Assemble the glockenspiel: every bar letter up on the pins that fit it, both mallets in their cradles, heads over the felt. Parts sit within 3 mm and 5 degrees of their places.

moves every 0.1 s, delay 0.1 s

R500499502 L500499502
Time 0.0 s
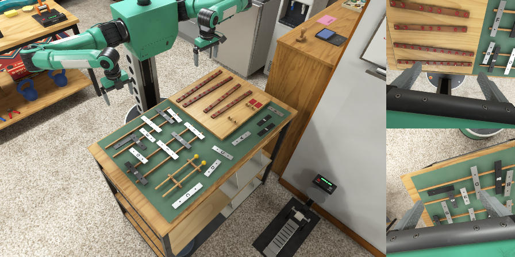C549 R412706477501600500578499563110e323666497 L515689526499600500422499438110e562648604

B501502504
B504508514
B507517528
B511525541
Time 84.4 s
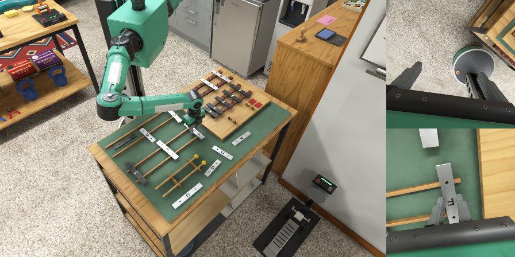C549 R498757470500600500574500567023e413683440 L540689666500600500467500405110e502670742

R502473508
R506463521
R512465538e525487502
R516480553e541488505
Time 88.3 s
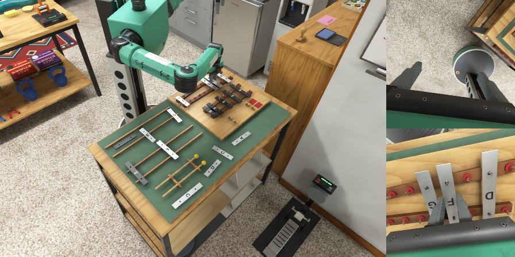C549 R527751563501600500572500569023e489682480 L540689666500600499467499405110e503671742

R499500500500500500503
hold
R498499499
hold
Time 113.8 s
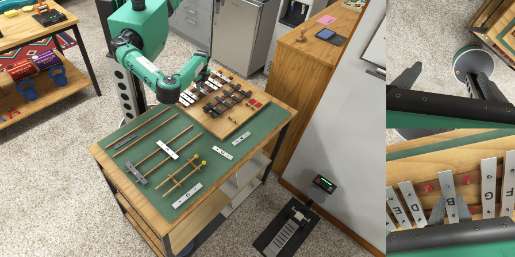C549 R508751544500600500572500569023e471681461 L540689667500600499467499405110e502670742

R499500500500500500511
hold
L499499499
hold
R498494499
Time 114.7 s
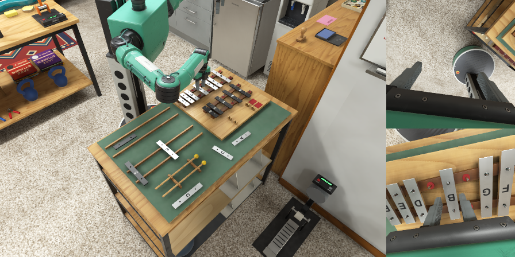C549 R508746542500600500573500568034e469679460 L540689667499600499467499405110e502670742

R493492439500512500500e448496470
R492498435500513500500e444501472
R492499435499514500500e446503477
R493499435499516500500e450503483
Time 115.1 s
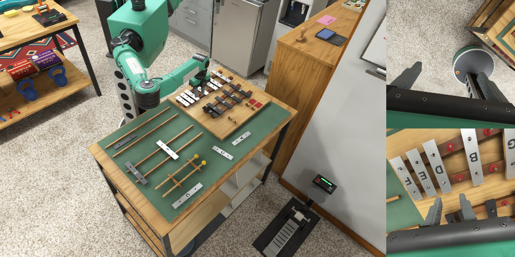C549 R505742519500600500583500556034e448676448 L540689666500600499467499405110e502671742

R493499435499518500500e451502486
R493500435499519500500e456505490
R493499436499519500500e460504493
R493500435500521500500e463503495
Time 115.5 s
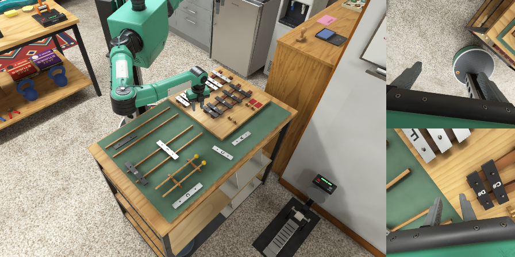C549 R503742492500600500594500534034e426677441 L540689666500600499467499405110e502670742

R493500436500522500500e468502497
R493499436499522500500
R493499436499522500500
R493499436499523500500
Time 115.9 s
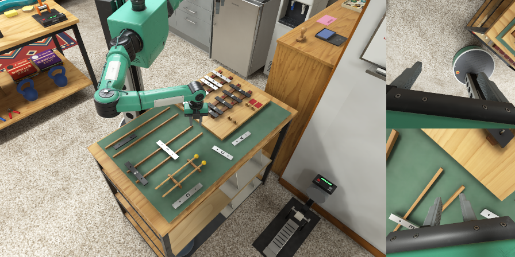C549 R500742464500600500600500502034e412678440 L540689666500600499467499405110e502671742

R493499436499523500500
R493499436499522500500
R493499437499520500500
R494499437499519500500e505498500
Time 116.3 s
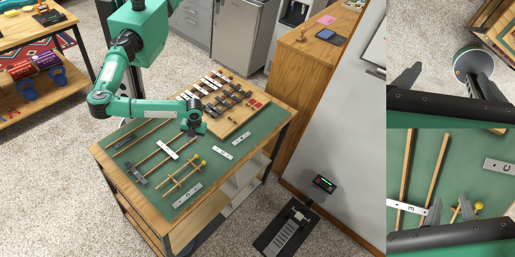C549 R497742437500600501595500470034e405680440 L540689666500600499467499405110e502671742

R494499437499519500500e509497500
R494500437499517500500e514498500
R494501436499516500500e520500500
R495503438498514499500
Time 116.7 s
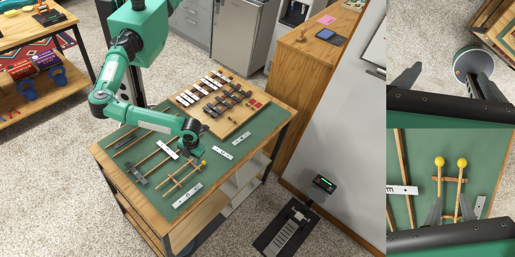C549 R495742410500600501583501445034e408679440 L540689666500600499467499405110e502670742

R495506440498514500500
R495507450499511500500
R497507462499508500500
R498505478499505500500
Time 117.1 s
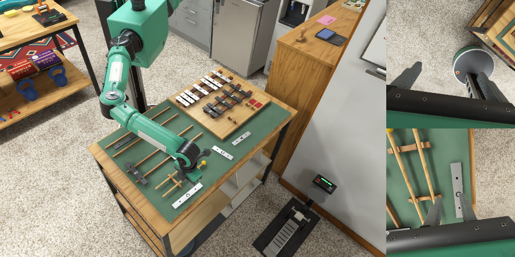C549 R492745384500600501571501429034e419681440 L540689666500600499467499405110e502670742

R500502492
hold
hold
hold
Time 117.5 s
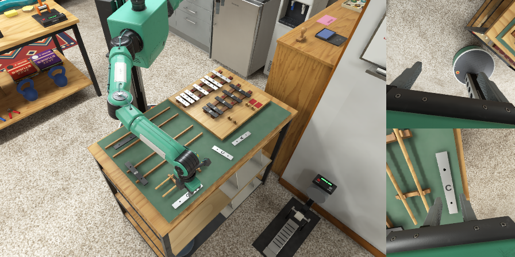C549 R492746378500600501567500426034e424682441 L540689666500600499467499405110e502670742

hold
hold
R501498502
hold
hold
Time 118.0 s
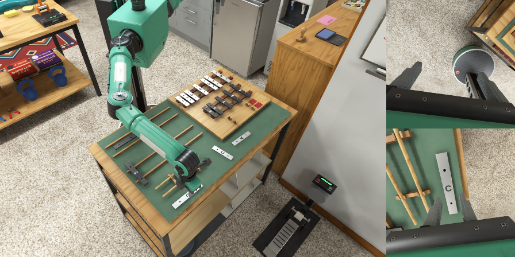C549 R492746378500600500567500426034e424682441 L540689666500600499467499405110e502670742

hold
R499505503
R499513505500500499500
R499520505
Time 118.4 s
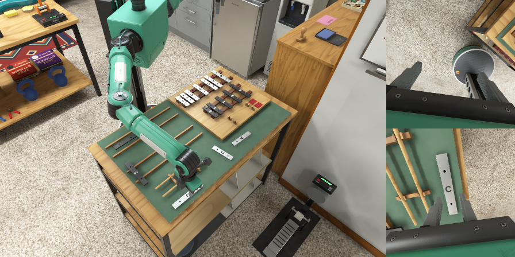C549 R492747379500600500567500426034e424682441 L540689666500600499467499405110e502670742

R499522504
R499520503
R499517502
R499511502
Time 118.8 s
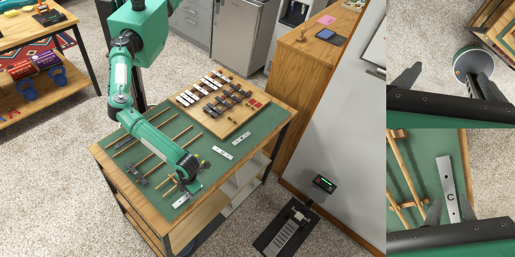C549 R492756380501600500567500426034e423685441 L540689666500600499467499405110e502670742

R499506501
hold
R500499501
hold
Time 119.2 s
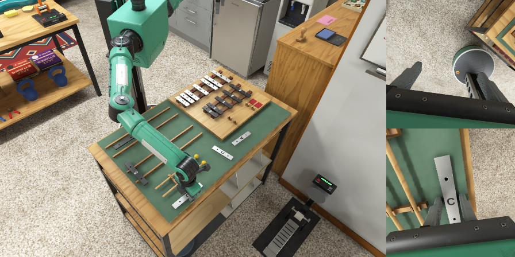C549 R492760380501600500567500426034e424687441 L540689666500600499467499405110e502670742

hold
R499499501
hold
R498499501
hold
hold
hold
R499499501500500500481
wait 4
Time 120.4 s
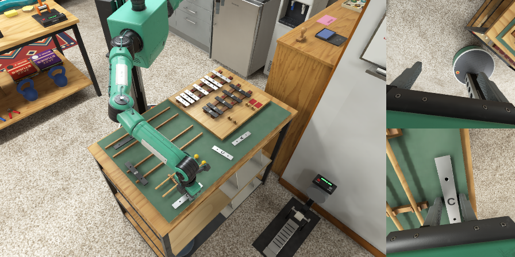C549 R492760380501600500567500426034e424687441 L540689666500600499467499405110e502670742

hold
hold
hold
R499494501
R499484501
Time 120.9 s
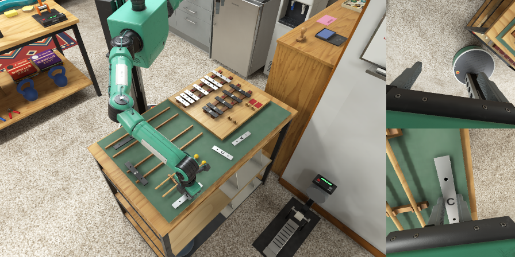C549 R492760380501600500567500426023e424687441 L540689666500600499467499405110e502670742

R501469506500501500500
R504456517500504500500
R508459533500506500500e484482499
R513473550500508500500
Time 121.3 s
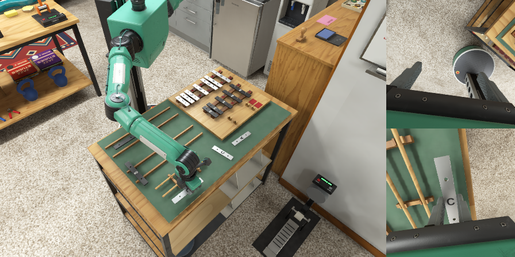C549 R493749383501600500566500424023e420683440 L540689666500600500467499405110e502670742

R516488561500510500500
R517497564501511500500
R518499565501512500500
R517499566501512500500
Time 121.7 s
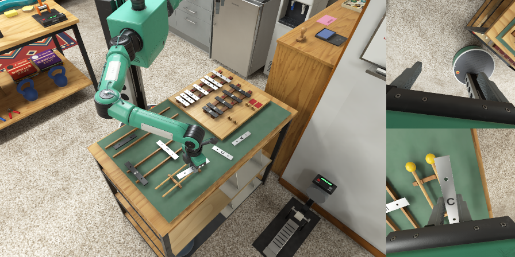C549 R499742407501600500555499416023e413679440 L540689666500600499468499405110e502670742

R517499566501513500500e507497501
R517500566501514500500e512495501
R518499566500515500500
R518499566500515500500
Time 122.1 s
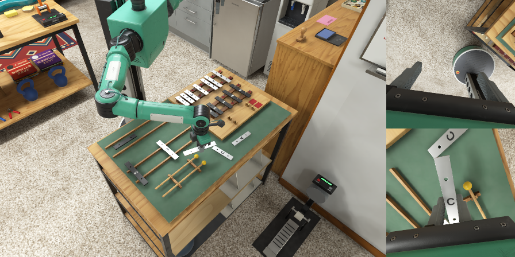C549 R506742430501600500540500408023e414678440 L540689666500600500467499405110e502670742

R517500566501516500500
R517500566501517499500e529498504
R517499566501517499500e534496506
R517499565500518500500e538495508
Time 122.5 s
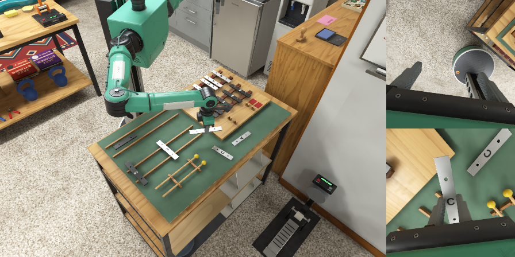C549 R514742461501600500515500401023e424678441 L540689666500600499467499405110e502670742

R517499565500518500500e543497511
R517499565501518500500e543496513
R516499565501518500500
R516499565500517500500
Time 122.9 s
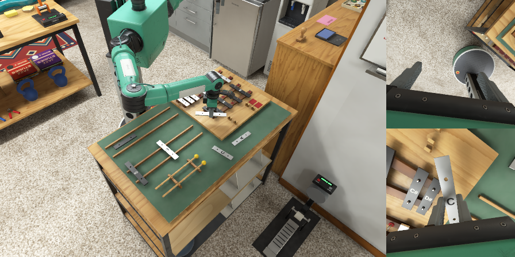C549 R522742488500600500489500401023e441676445 L540689666500600499467499405110e502670742

R516499565500517500500
R516499564501516500500
R516499565501516500500e549498531
R516499564501515500500e548497535
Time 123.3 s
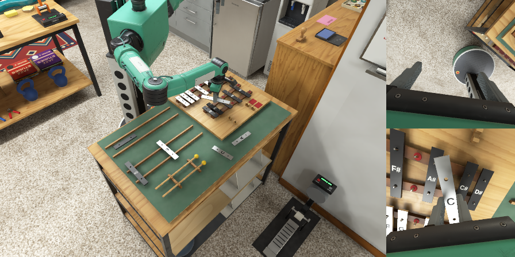C549 R529742516500600500465499406023e461675455 L540689666500600499467499405110e502671742

R516499565500514499500e547497539
R516499563500513499500
R516499563501512500500
R516500564501512500500
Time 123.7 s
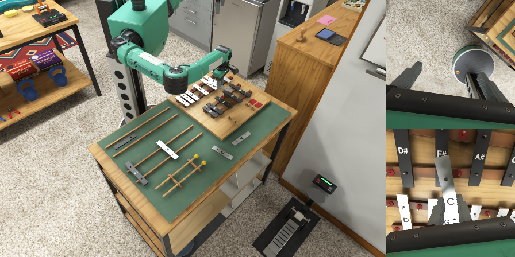C549 R536742543500600499446499416023e481674471 L540689666499600499467499405110e502671742

R515502563501511499500
R515504562500510499500
R512506552500509500500
R509506539501507500500
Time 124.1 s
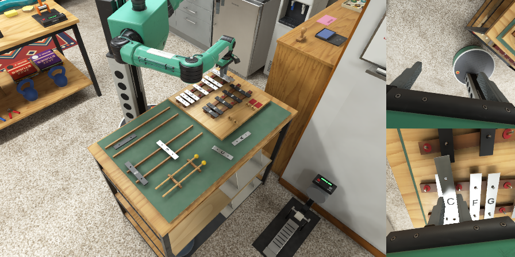C549 R544743570500600500433499426023e496676492 L540689666500600499467499405110e502670742

R505504523501504499500
R502501509
hold
hold
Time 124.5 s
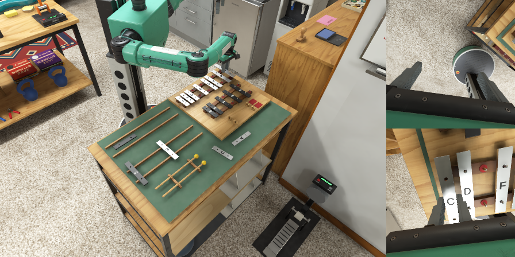C549 R547745582500600500428500431023e501678502 L540689666499600499467499405110e502670742

hold
hold
hold
R499499498
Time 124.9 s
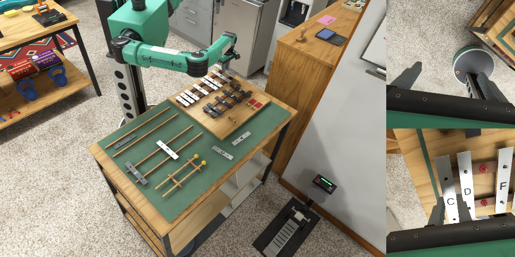C549 R547746582500600500428500431023e501678502 L540689666500600499467499405110e502670742

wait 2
R498499499
hold
R499499499
R500500498
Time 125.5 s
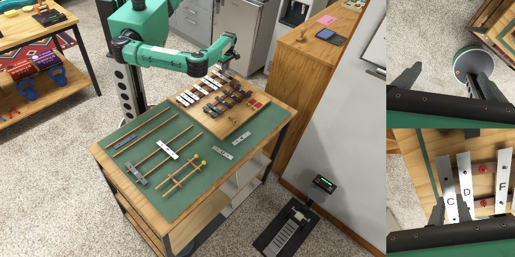C549 R547746581500600500428500431023e501678502 L540689666499600499467499405110e502670742

R501502498
R500505498499500500500
R500507498
R499508499
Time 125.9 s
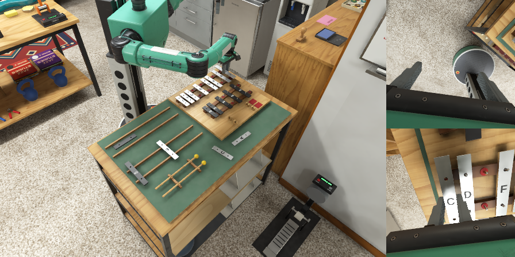C549 R547747581500600500428500431023e501678502 L540689666500600499467499405110e502670742

R499508500500500499500
R499507499
R499504499
R499502499
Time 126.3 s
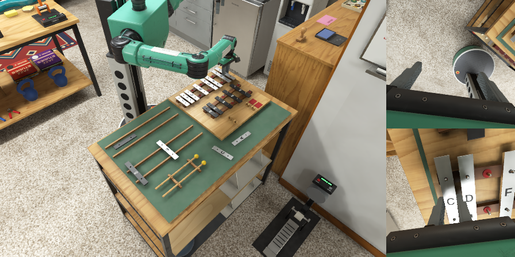C549 R547751581500600499428500431023e502680502 L540689666500600499467499405110e502670742

hold
hold
R499499499500500500510
R499499499500500500503
hold
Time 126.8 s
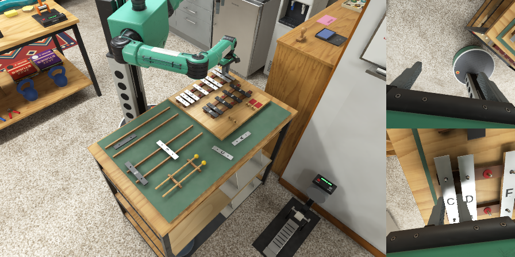C549 R547751580500600499428500431023e502681502 L540689666500600499467499405110e502670742

hold
R498499500
hold
hold
